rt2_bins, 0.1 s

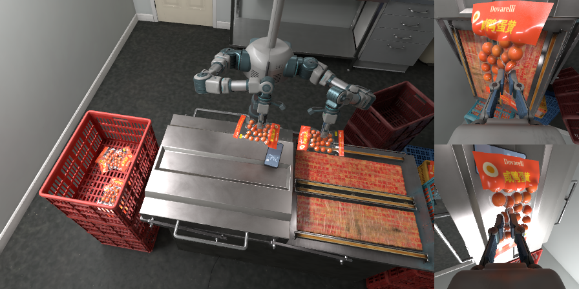R 459 6 1152, 34 -1 -94, 94 1 34, 11. L 457 325 1147, 32 1 -95, -95 1 -32, 8. Base. Camera 1370 -48 2268, -56 -10 -82, -18 98 0

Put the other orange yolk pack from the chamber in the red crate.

0 128 128 128 128 128 128 237 128 128 128 128 128 128 243 129 102 128
